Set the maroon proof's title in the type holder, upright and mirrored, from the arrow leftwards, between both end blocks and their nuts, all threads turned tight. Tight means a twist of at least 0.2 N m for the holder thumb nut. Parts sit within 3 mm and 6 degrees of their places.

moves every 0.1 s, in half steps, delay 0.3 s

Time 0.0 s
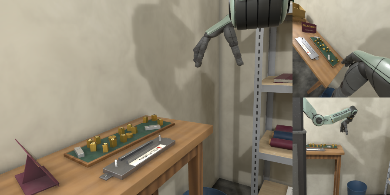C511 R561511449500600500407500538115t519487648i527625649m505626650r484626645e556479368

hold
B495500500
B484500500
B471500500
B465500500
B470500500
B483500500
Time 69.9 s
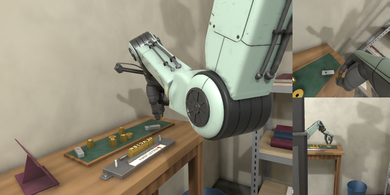C511 R509552443501600504551496586003t520541648i522572650m508554575r487551568e528520334

R532514491496562499500
R525522493497546497500
R518528497499534498500
R511532497498524499500
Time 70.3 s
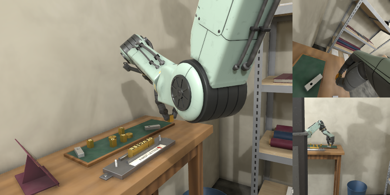C511 R518553441502600503591497542003t520541648i522572650m508554575r487551568e524516343

R507526498498514499500
R505518497498508499500
R502510499500504500500
hold
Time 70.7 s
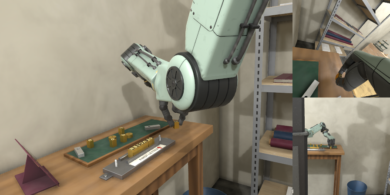C511 R522560440503600501598496519003t520541648i522572650m508554575r487551568e522513349

hold
hold
R498506499500502500500
R499514498502504499500t502508498i501491497
R499514498502504499500t500503499i500497499
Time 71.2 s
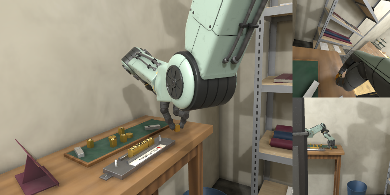C511 R522562439504600501599496517003t520541648i522572650m508554575r487551568e522513350

R501510498t500499500i500501500
R500506500500502500500
R500502500t500499500i500501500
Ri500501500
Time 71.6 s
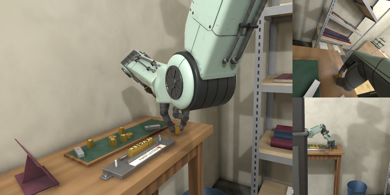C511 R522564439504600502599496515004t520540648i522572650m508554575r487551568e522513349

Rt500497500i500503500
Rt500496500i500504500
Rt500497500i500503500m500500501r500499501
Ri499502500m500499507r500498506
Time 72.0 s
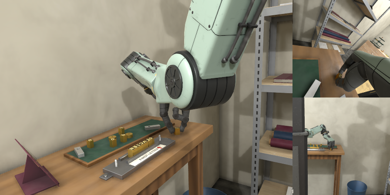C511 R522565439504600502599496514006t520539648i522574650m508554575r487551568e522512350

R500492500t500499500m500500508r500497508
R500482500m500499505r500498508
R500470500m500498505r500499506
R500460500500494500500m500498505r500500504
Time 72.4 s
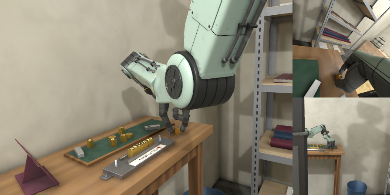C511 R522565439504600502599496514011t520536648i522577650m508553577r487550569e522512350

R500460500500480500500
R502468501500464500500m500500503
R502482501500444500500m500501502r500500501
R502494501500428500500m500501502
